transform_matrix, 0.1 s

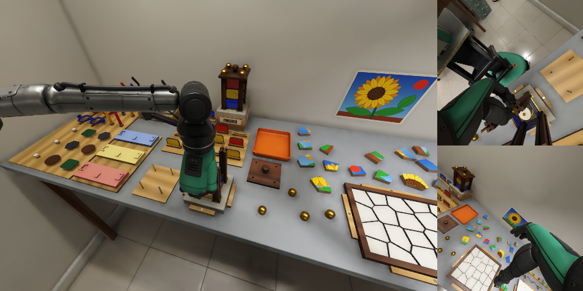R 407 -364 418, 1 0 -100, 100 -1 1, 96, tips 15 -12 123, 21 106 124, 4 106 125, -13 107 122, -28 104 102. L 407 101 103, 47 -10 -88, 87 -12 48, 3, tips 16 -34 124, 24 -52 126, 7 -52 125, -10 -43 57, -22 -41 52. Base. Head 9 33. Camera 161 13 461, 72 13 -68, 15 -99 -3
right matrix: 0.009 1.000 0.007 0.407 1.000 -0.009 0.001 -0.364 0.001 0.007 -1.000 0.418; gripper: 0.096; thumb: 0.015 -0.012 0.123; index: 0.021 0.106 0.124; middle: 0.004 0.106 0.125; ring: -0.013 0.107 0.122; little: -0.028 0.104 0.102
left matrix: 0.154 0.871 0.466 0.407 0.988 -0.123 -0.096 0.101 -0.027 0.475 -0.879 0.103; gripper: 0.003; thumb: 0.016 -0.034 0.124; index: 0.024 -0.052 0.126; middle: 0.007 -0.052 0.125; ring: -0.010 -0.043 0.057; little: -0.022 -0.041 0.052
base: 0.000 0.000 0.000
head: 0.151 0.581

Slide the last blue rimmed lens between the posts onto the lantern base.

right matrix: 0.009 1.000 0.006 0.408 1.000 -0.009 0.001 -0.364 0.001 0.006 -1.000 0.418
left matrix: 0.154 0.872 0.465 0.408 0.988 -0.122 -0.098 0.101 -0.029 0.474 -0.880 0.074; gripper: 0.000; thumb: 0.017 -0.041 0.122; index: 0.023 -0.050 0.125; middle: 0.006 -0.049 0.124; ring: -0.010 -0.042 0.058; little: -0.021 -0.041 0.052
